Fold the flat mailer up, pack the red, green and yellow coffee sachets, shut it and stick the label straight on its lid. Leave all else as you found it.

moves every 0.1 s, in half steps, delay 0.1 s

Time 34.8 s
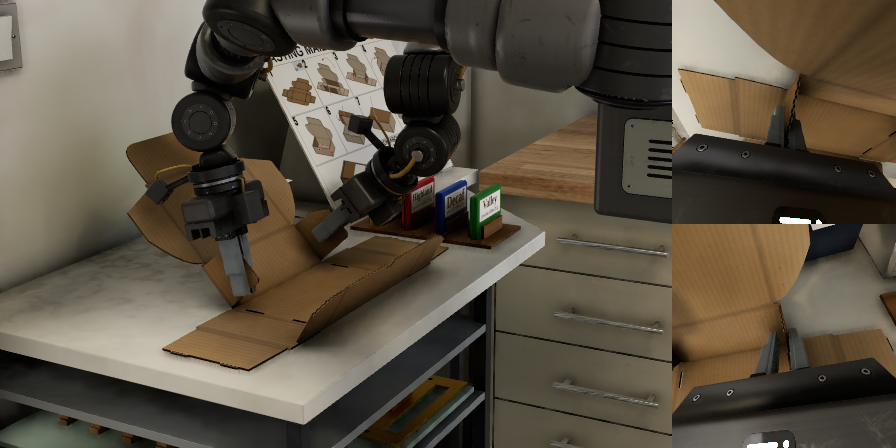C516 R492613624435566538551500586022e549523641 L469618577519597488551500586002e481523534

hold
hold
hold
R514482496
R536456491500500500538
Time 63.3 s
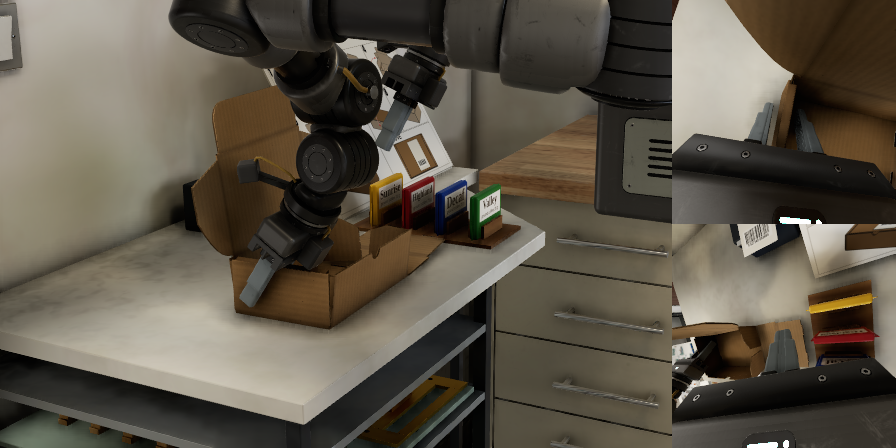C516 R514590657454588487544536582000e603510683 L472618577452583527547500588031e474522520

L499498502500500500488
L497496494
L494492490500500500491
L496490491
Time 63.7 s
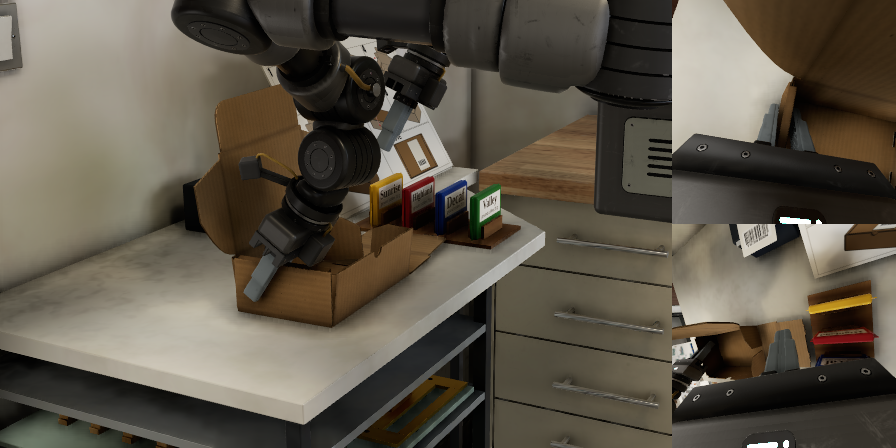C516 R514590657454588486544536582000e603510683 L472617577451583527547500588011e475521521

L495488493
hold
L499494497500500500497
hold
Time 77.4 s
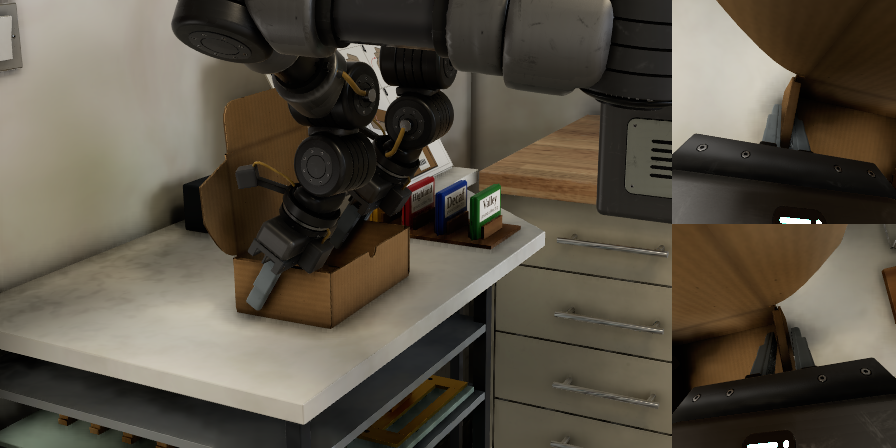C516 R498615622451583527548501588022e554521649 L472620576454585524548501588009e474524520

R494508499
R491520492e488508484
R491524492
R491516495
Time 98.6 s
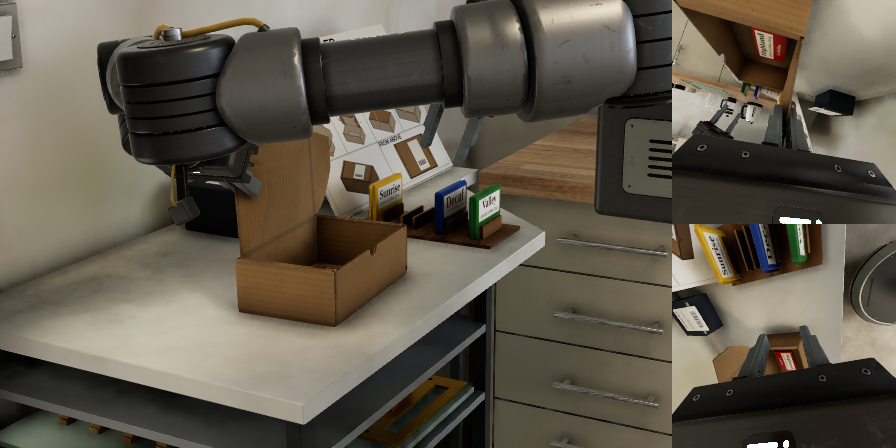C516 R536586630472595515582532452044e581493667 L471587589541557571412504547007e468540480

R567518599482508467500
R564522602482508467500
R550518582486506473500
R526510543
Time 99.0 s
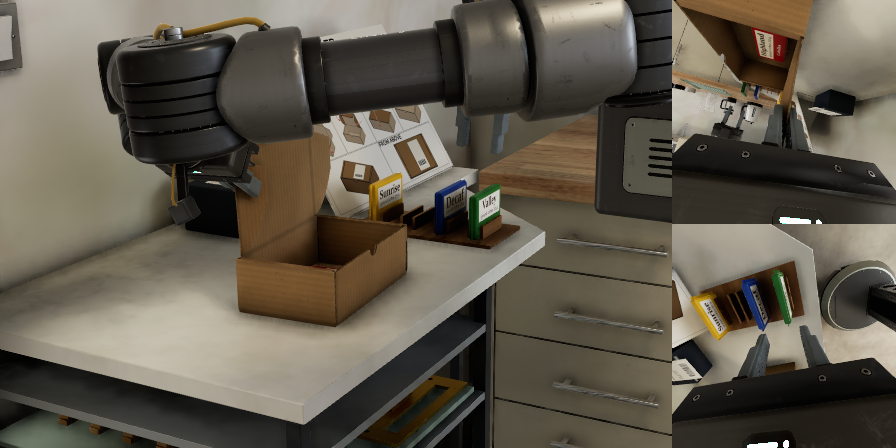C516 R550590650494600503584507446044e601498679 L471587589541557571412504547007e468540480

hold
hold
hold
R498500499500500500500
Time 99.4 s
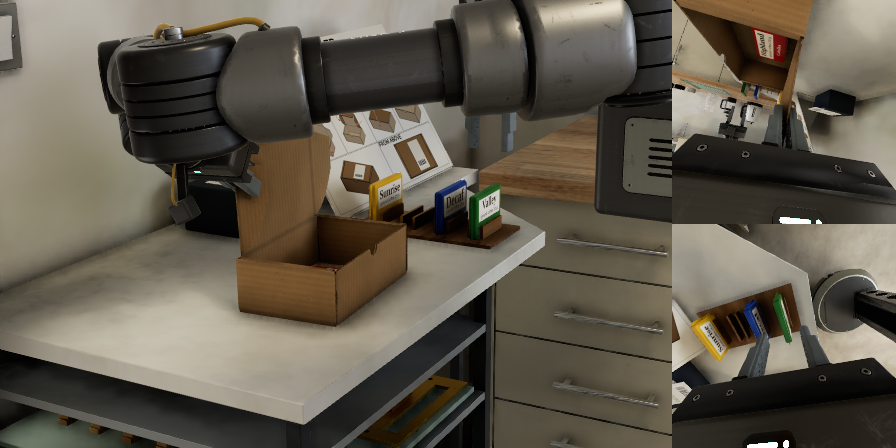C516 R554591656500600500583500444044e605500681 L471587589541557571412504547007e468540480

hold
R497520501500498500500
R496554500500496500500
R495576497500496500500e473542503
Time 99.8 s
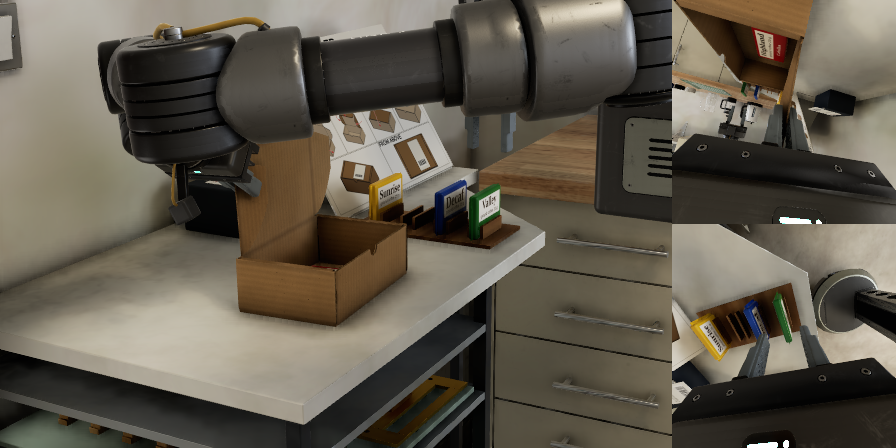C516 R554592656500600500583500445044e604500681 L471587589541557571412504547007e468540480

R495578497500496500500
R497566498
R498556499
R500540500
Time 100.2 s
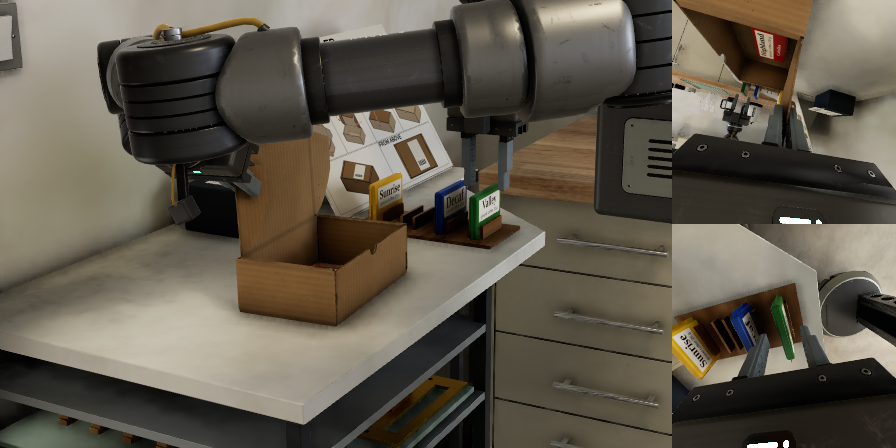C516 R553607655500600500585500447044e599509682 L471587589541557571412504547007e468540480

R500520500
hold
hold
R500498500500500500465
hold
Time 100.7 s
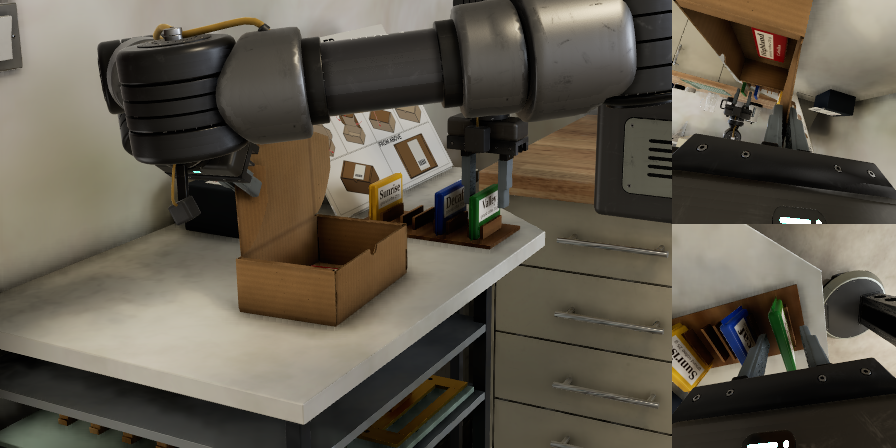C516 R553612655500600500585500447044e598513682 L471587589541557571412504547007e468540480

R500500500
hold
hold
hold
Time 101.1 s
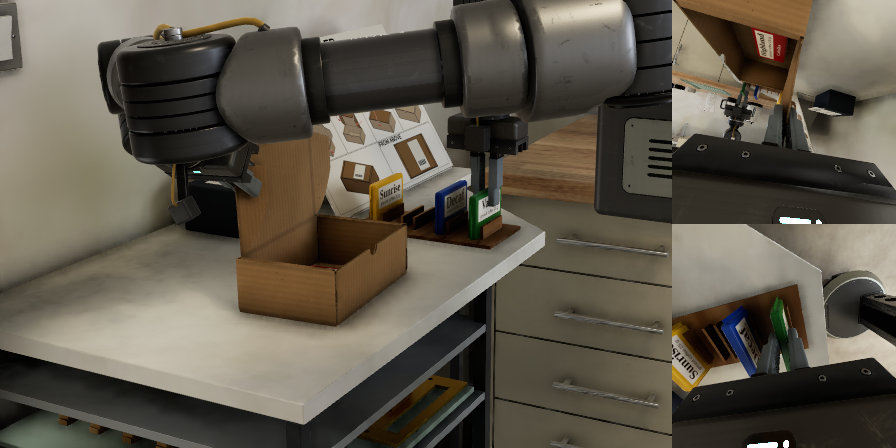C516 R553612655500600500585500447013e598513682 L471587589541557571412504547007e468540480

R500492500
R500478500
R498458499
R498438499
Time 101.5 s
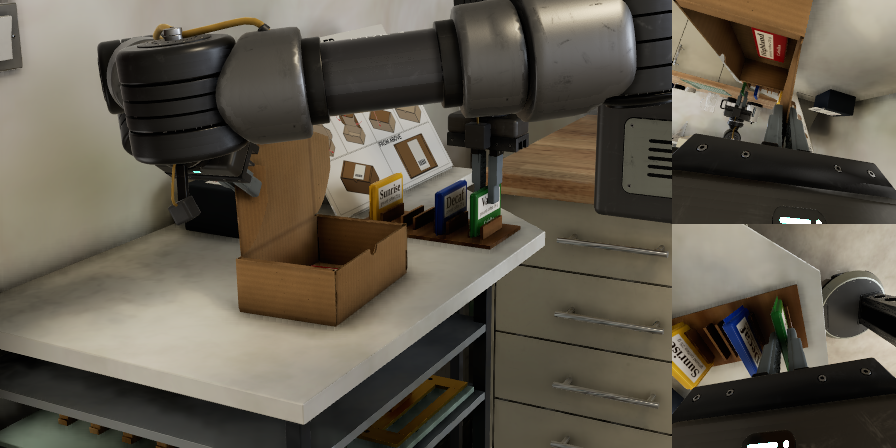C516 R553610655500600500585500447011e599512682 L471587589541557571412504547007e468540480

R500424500e517446491
R500422500
R500438500
R498468499
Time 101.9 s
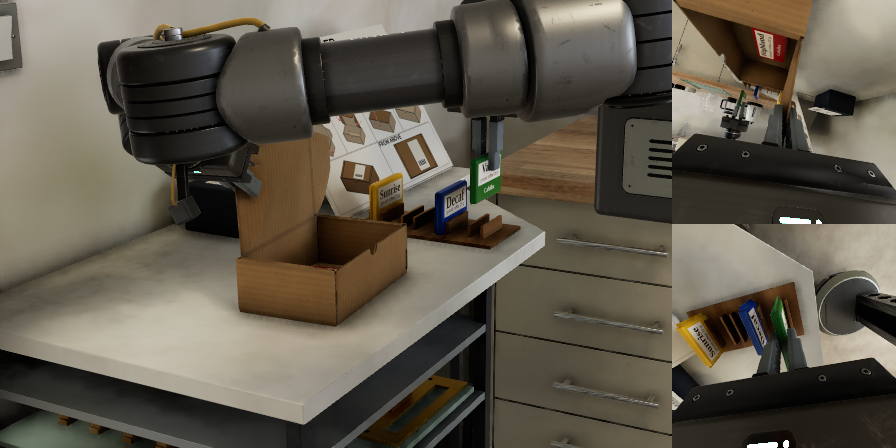C516 R553596655500600500585500447011e602502681 L471587589541557571412504547007e468540480

hold
hold
hold
R473492454511496518500
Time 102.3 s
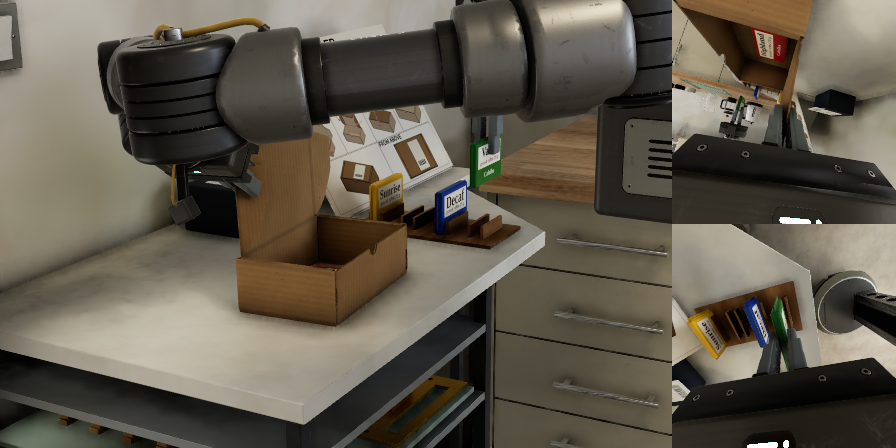C516 R553592655500600500585500447011e603500680 L471587589541557571412504547007e468540480

R444484410520492537500
R421480385525492545500e404470447
R412484384522492543500e380468424
R404490394518494536500
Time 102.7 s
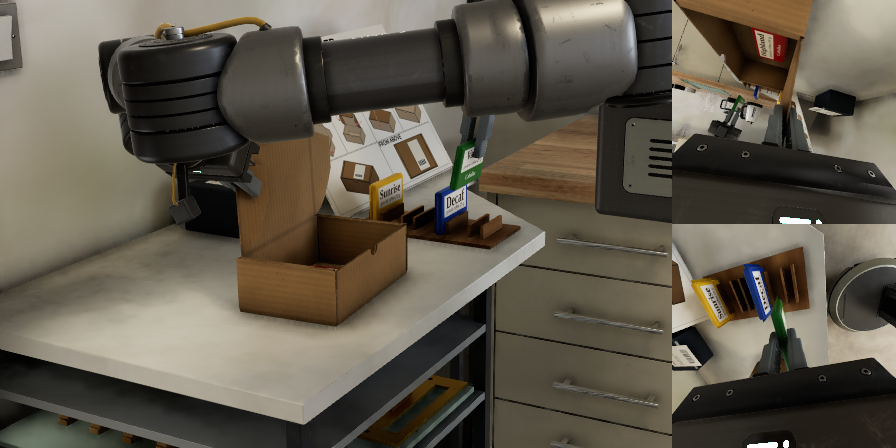C516 R544590641480597511584523451011e593497675 L471587589541557571412504547007e468540480

R400498401515494530500
R396502408513496526500
R392504407512496523500e394508388
R392504407510496522500e408506380
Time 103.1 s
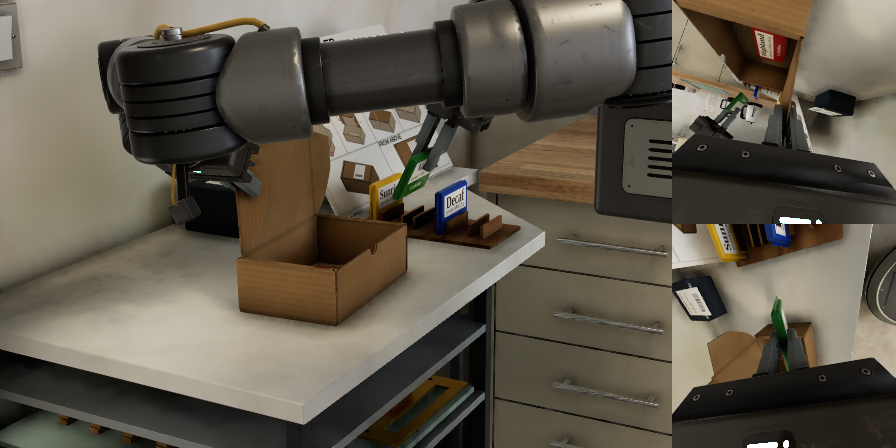C516 R524589621459589521579546459011e567494655 L471587589541557571412504547007e468540480

R394508411511496520500e420508375
R400522421510496519500e432526386
R409542438509496517500
R431568467505498512500
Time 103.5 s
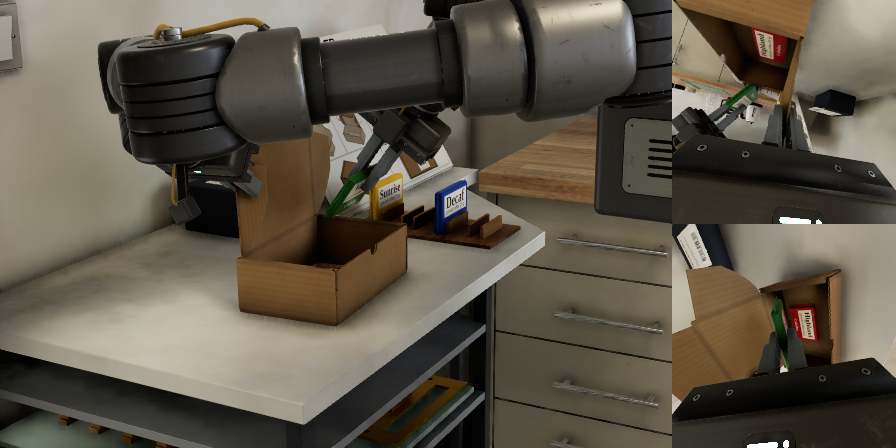C516 R502591603447580526572559465011e550497631 L471587589541557571412504547007e468540480

R456586496
R478584510501500503500
R492566509e488554497
R499538506
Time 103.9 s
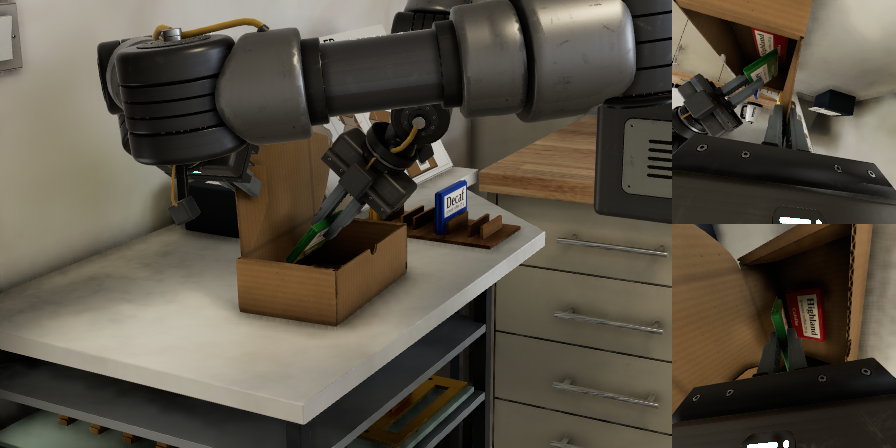C516 R492606599442577527569564467011e543512624 L471587589541557571412504547007e468540480

hold
hold
hold
hold
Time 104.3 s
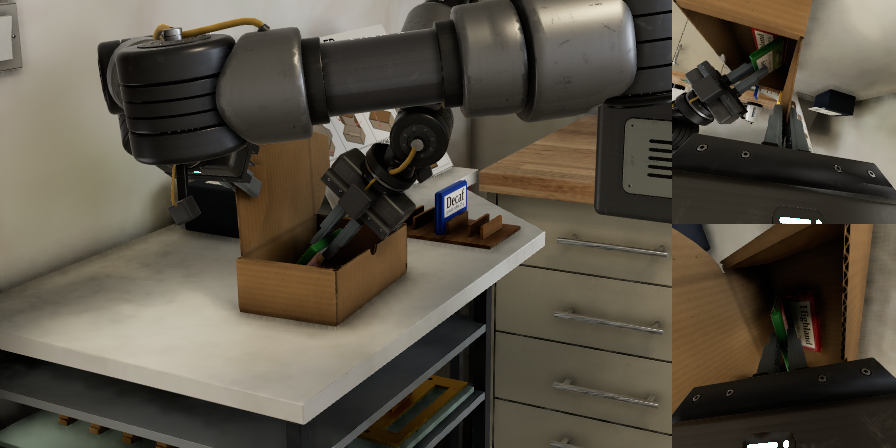C516 R492611600442577527569564467011e542515624 L471587589541557571412504547007e468540480

hold
R500500500500500500533
hold
hold
hold
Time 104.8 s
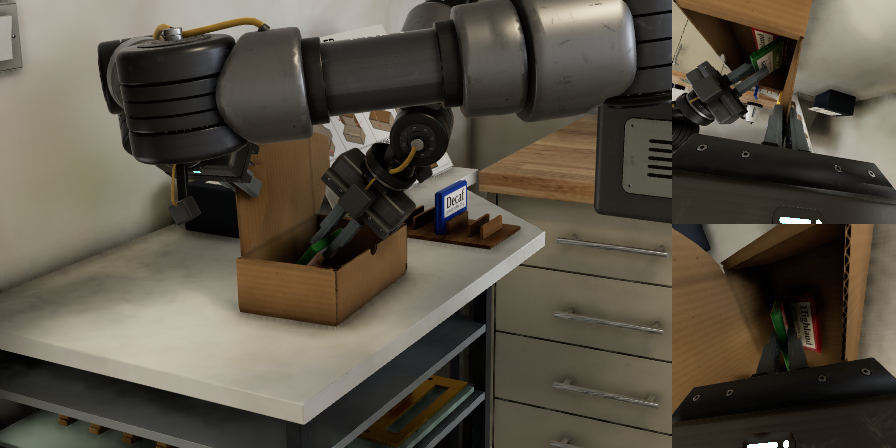C516 R492611600442577527569564467019e542515624 L471587589541557571412504547007e468540480

hold
hold
R501498498
R507484495
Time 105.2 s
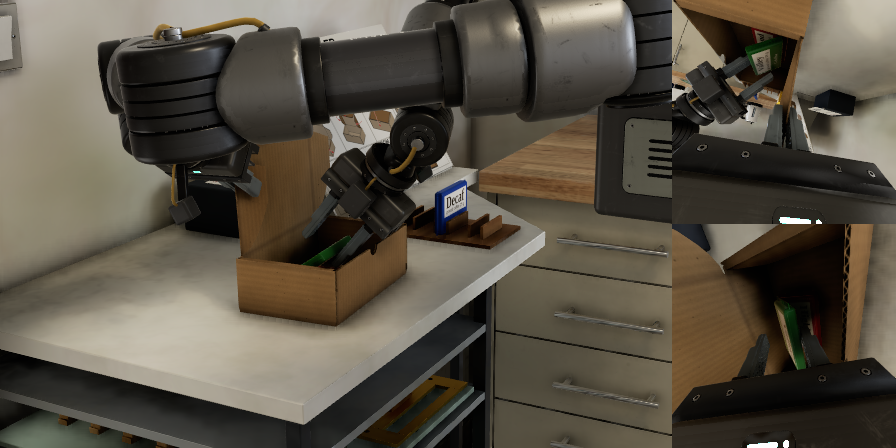C516 R492611600442577527569564467044e542515624 L471587589541557571412504547007e468540480

R516470493
R521460491
R524458491
R528448500
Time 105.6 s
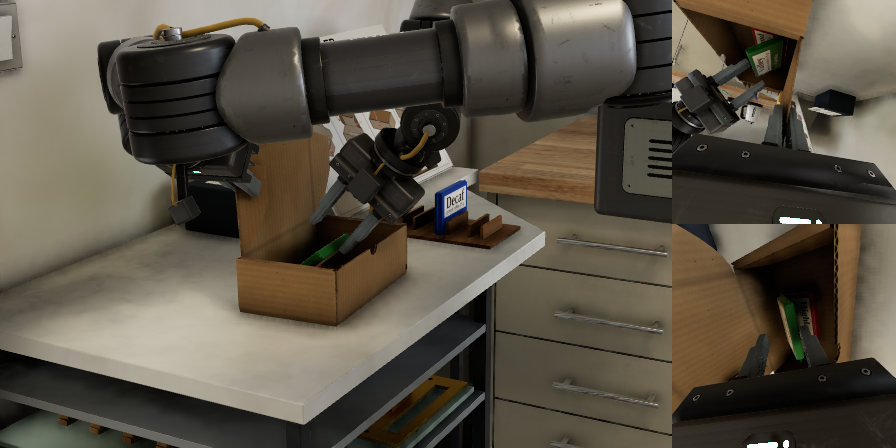C516 R495605598442576527569564467044e543511624 L471587589541557571412504547007e468540480

R531440511e519440507
R534432522e528424512
R536432534499500497500e539422525
R541452568494502487500
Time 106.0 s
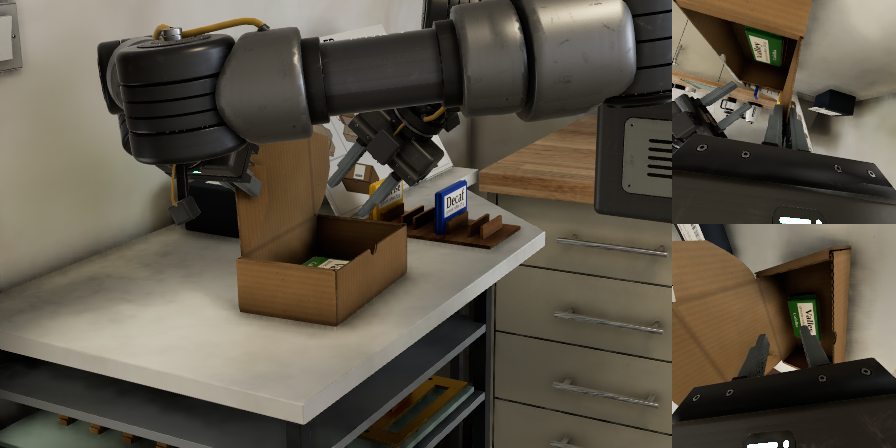C516 R502592601442576527569564467044e546500625 L471587589541557571412504547007e468540480

R548478600489504475500
R551494620486504469500
R551496624484504468500e601496633
R548496620481504468500e604502616
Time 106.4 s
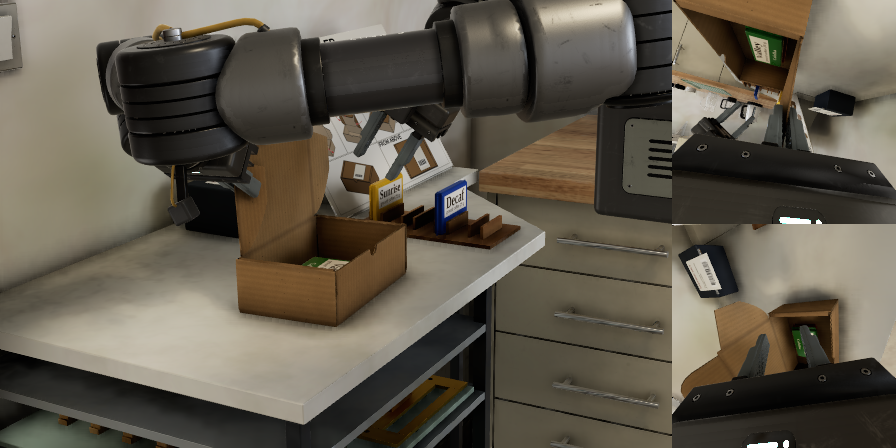C516 R511587620456587522578550461044e561492646 L471587588541557571412504547007e468540480

R544496620483504469500e595506592
R531500622483504469500
R517506626486504469500
R501514626485504470500
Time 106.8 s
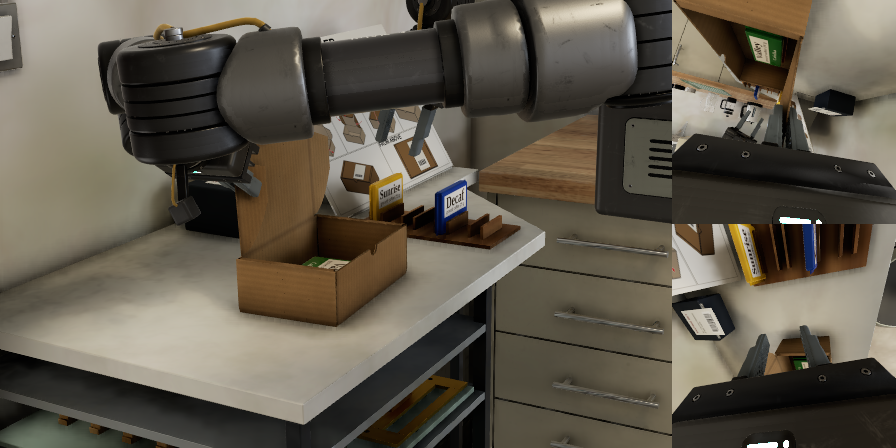C516 R519587645476596512585527454044e580493666 L471587589541557571412504547007e468540480

R491516624487504471500
R483518622487504474500
R480518613489504475500
R486512575493502484500
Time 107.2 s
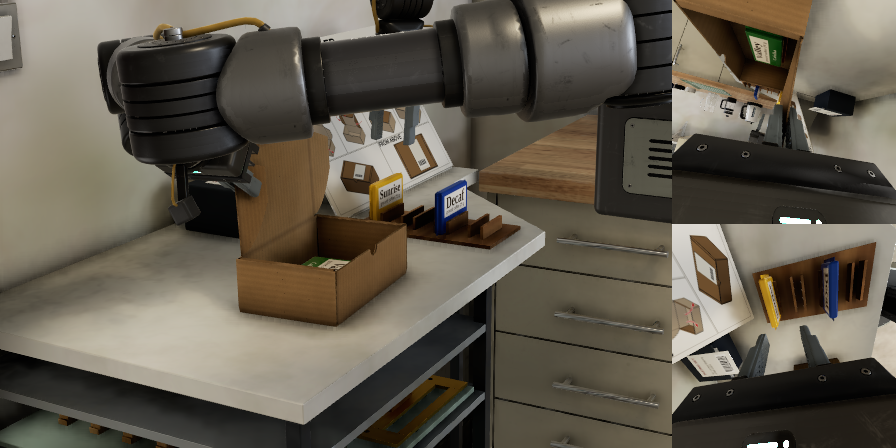C516 R518590669495600502587505450044e581499669 L471587589541557571412504547007e468540480

R492504530
hold
hold
hold
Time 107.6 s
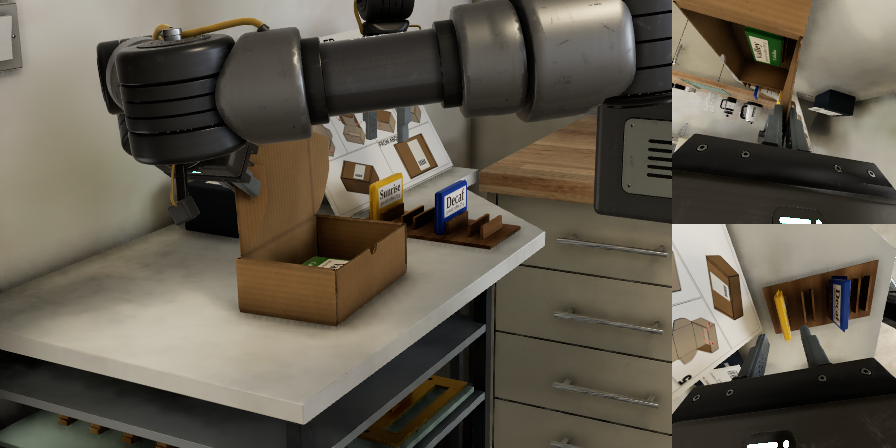C516 R517591676500600500586500450044e575502666 L471587589541557571412504547007e468540480

hold
hold
R497502501
hold
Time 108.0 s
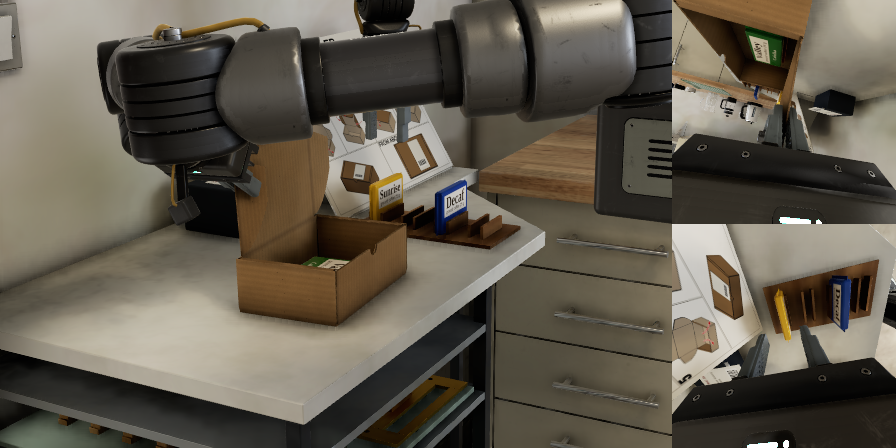C516 R517591676500600500586500450044e575502666 L471587589541557571412504547007e468540480

hold
hold
R500536500500504500500
R500570500500508500500
R501584503500508500500e492564514
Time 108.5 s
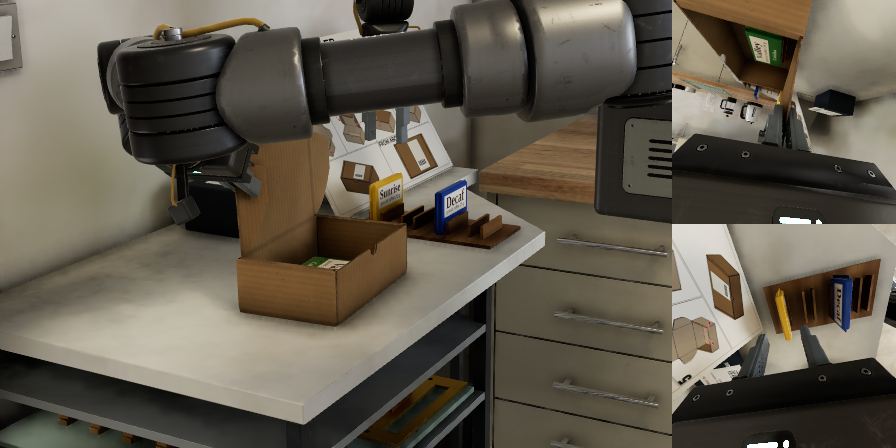C516 R516593676500600500586500449044e575503666 L471587589541557571412504547007e468540480

R500572504500506500500e494556510
R501560503e493546505
R501548498e494538503
R501530498e498524503
